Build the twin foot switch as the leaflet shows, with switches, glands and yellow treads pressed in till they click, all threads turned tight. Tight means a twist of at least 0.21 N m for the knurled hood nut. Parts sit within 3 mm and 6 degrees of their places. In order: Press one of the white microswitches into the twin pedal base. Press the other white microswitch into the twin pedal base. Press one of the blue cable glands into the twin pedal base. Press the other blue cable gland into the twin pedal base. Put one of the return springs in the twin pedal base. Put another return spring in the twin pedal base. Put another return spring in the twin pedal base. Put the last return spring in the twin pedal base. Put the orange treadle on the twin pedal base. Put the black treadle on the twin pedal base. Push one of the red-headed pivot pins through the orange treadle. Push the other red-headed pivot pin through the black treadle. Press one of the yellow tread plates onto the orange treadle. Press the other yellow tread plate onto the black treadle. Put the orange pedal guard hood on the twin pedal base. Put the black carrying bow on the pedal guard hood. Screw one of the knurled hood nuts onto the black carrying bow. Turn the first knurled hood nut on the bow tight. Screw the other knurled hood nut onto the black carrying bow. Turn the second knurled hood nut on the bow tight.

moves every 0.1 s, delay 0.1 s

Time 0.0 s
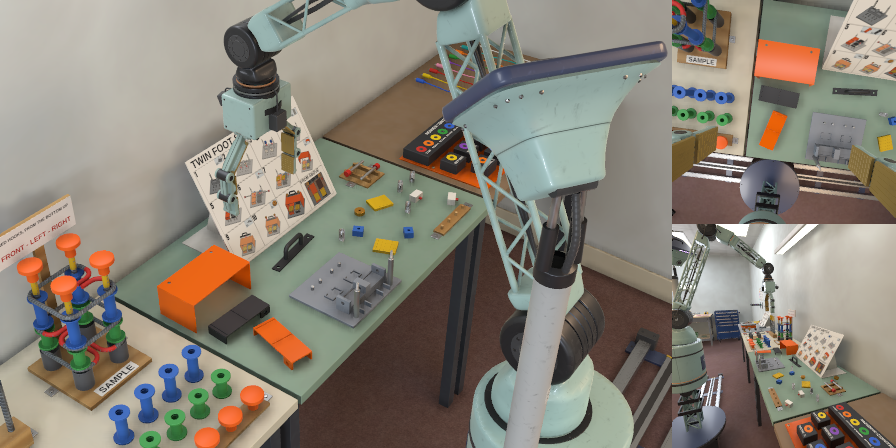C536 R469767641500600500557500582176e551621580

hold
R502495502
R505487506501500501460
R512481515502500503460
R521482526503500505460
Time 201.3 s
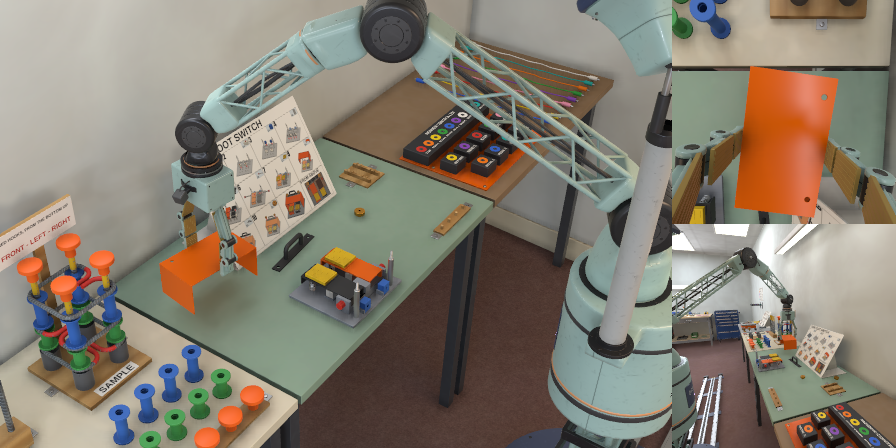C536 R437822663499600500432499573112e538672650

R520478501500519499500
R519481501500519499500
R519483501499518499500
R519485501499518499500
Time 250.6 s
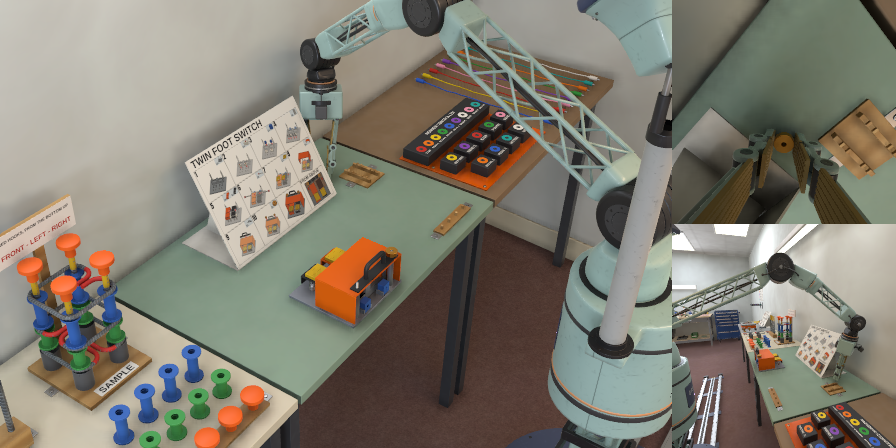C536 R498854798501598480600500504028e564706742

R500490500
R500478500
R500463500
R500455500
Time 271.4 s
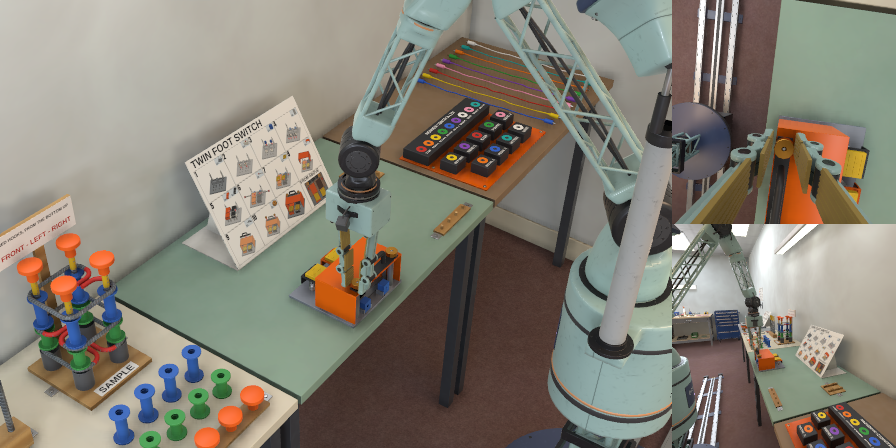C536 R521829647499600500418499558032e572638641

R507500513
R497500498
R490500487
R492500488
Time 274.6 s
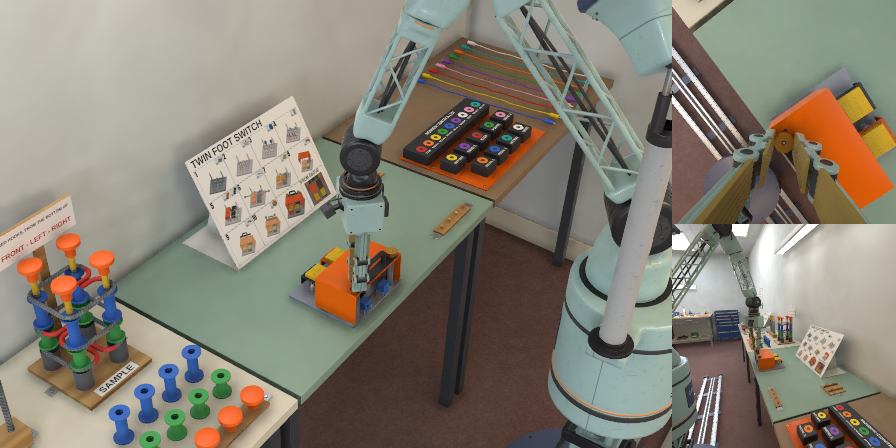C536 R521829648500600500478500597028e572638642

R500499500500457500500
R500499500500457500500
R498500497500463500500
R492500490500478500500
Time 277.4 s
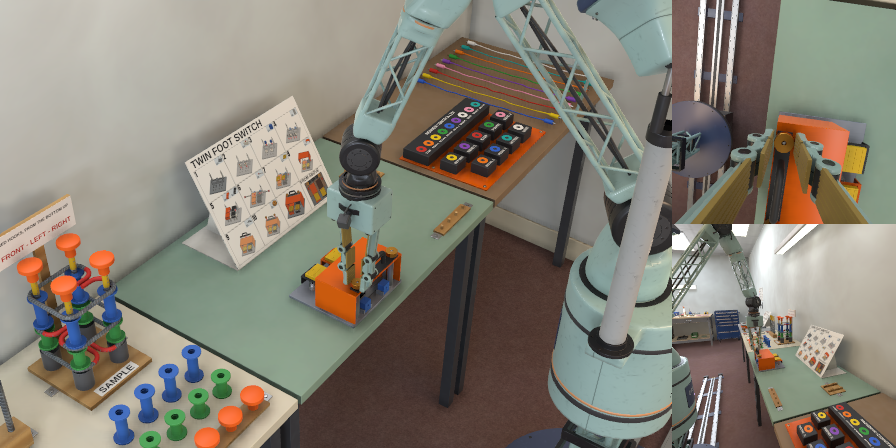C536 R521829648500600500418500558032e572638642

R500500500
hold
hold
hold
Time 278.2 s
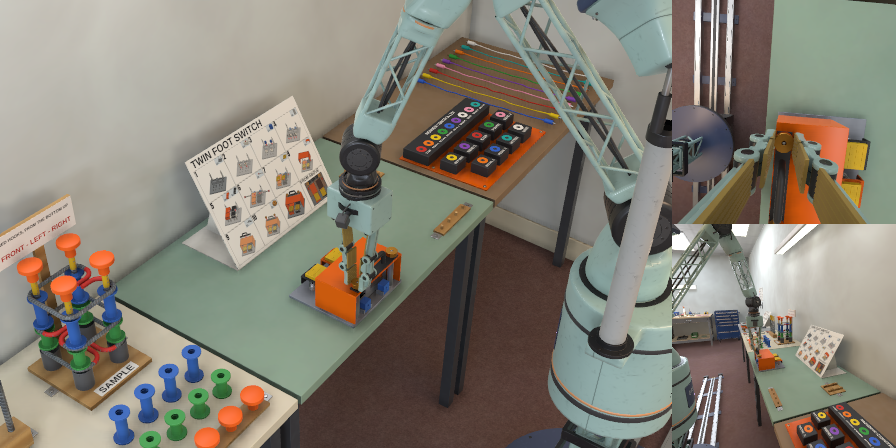C536 R521829648500600500426500567027e572638642

R500500500500512500500
hold
hold
hold
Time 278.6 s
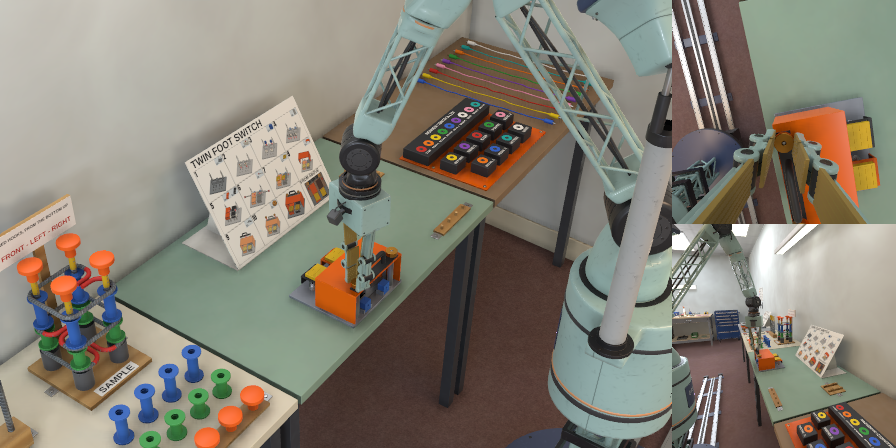C536 R521829648500600500442500581027e572638642

hold
hold
R500501500
hold
hold
R500501500500502500510
R500501500500502500508
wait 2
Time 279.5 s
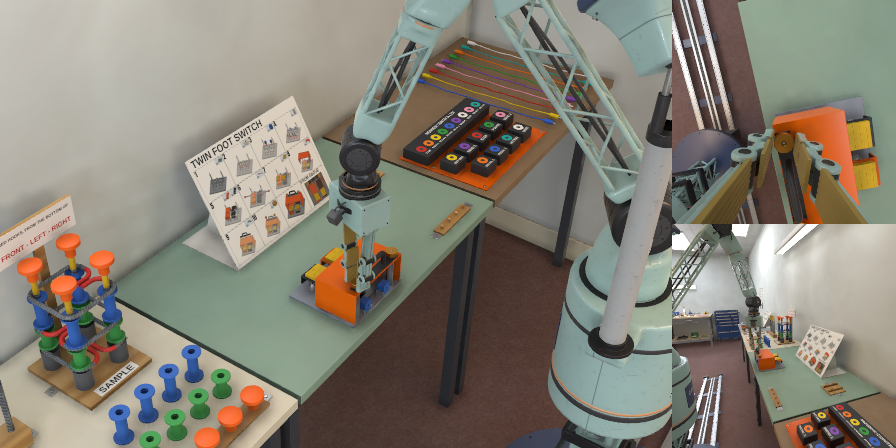C536 R521829648500600500443500582037e572638642

hold
hold
hold
hold
R500491500
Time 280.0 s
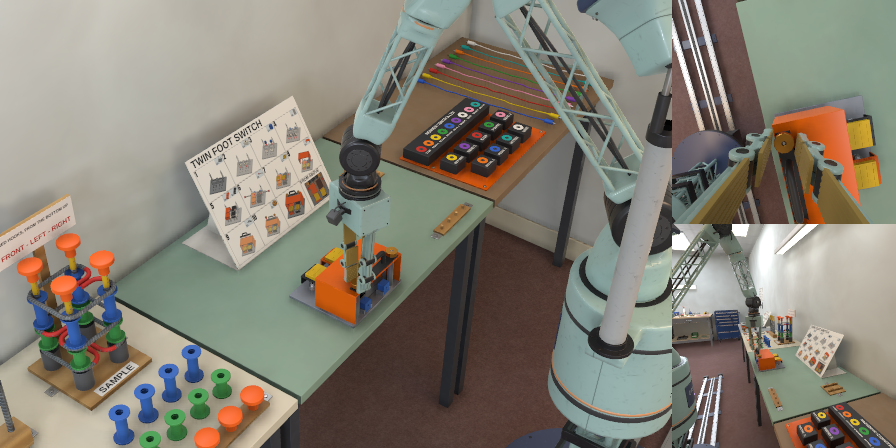C536 R521829648500600500443500582035e572638642

R500481500500500500535
R501467500
R500459500
R500455500
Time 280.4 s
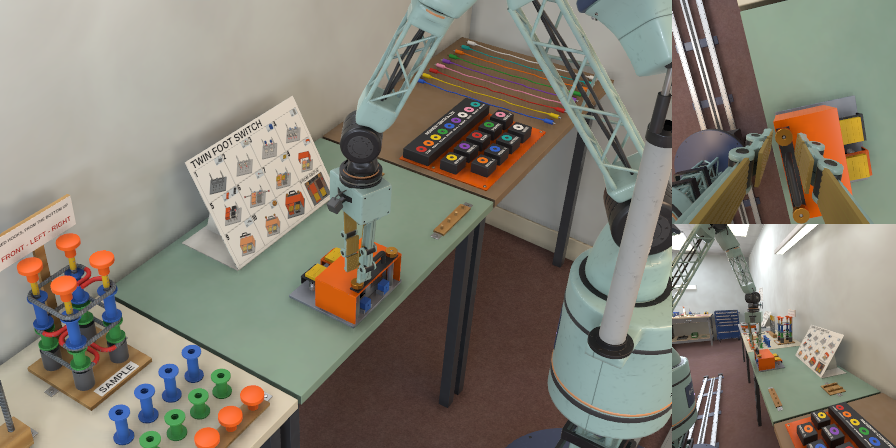C536 R521816648500600500443500582046e583631641

R500456500
R500463500
R500469500
R499479501
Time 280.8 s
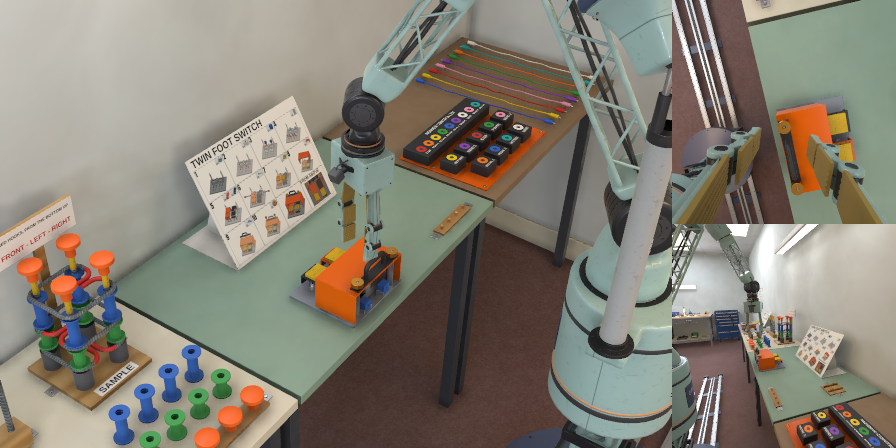C536 R521800648500600500443499582070e596624640

R499487500
R499494500
hold
hold
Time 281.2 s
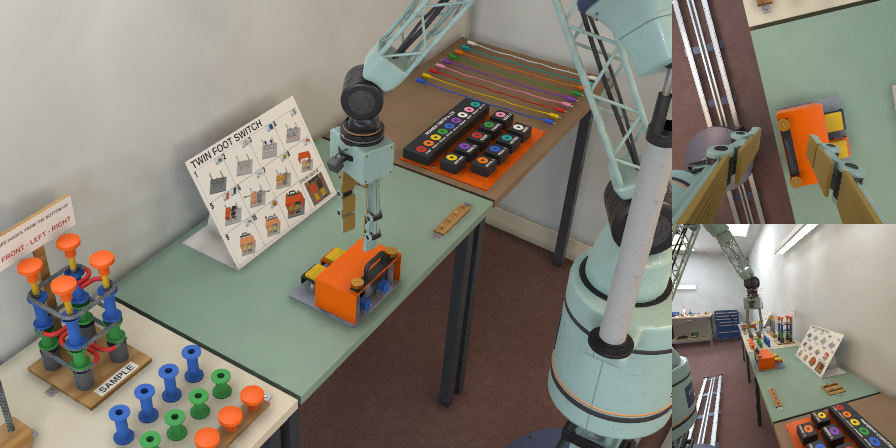C536 R521796648500600500443500582070e598623640

hold
hold
hold
hold
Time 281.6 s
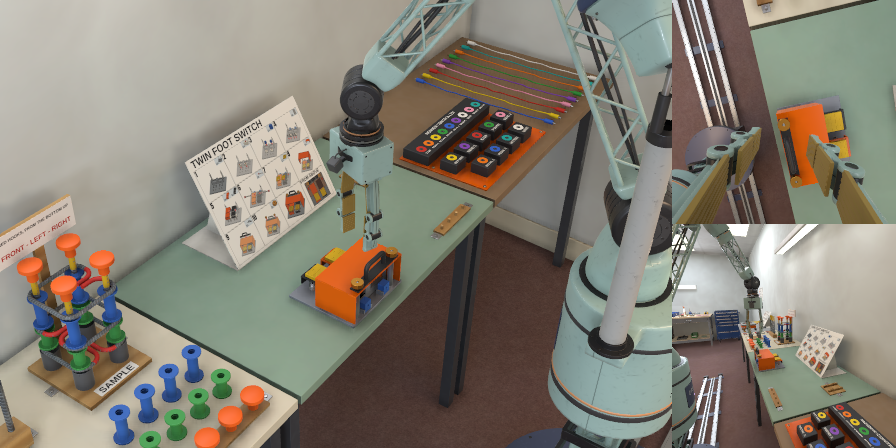C536 R521796648500600500443500582070e598623640

hold
hold
hold
hold
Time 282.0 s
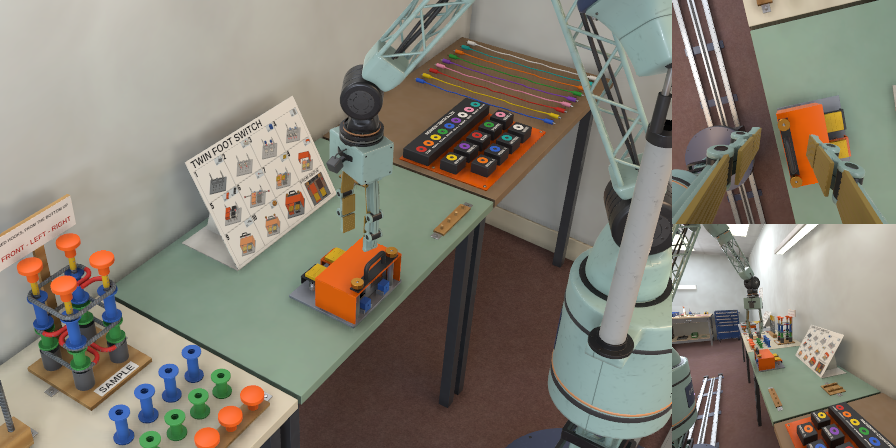C536 R521796648500600500443500582070e598623640

done
